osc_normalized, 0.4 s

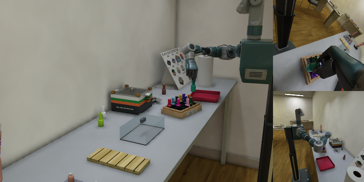R 387 -168 1073, 0 -1 -100, -37 93 -1, 6, tips 15 30 124, 16 59 126, 7 44 65, -10 41 57, -21 40 52. Base. Camera 124 1592 1488, 34 -90 -27, -94 -35 -2

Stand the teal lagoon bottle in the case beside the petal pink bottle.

[0.105, 0.548, 0.040, 0.006, -0.002, 0.001, 1.00, 0.000, 0.000, 0.000, 0.000, 0.000, 0.000, 0.000, 0.004, -0.010, 0.003, 0.006, -0.006, -0.005, 0.008, -0.007, 0.000, 0.000, 0.000]
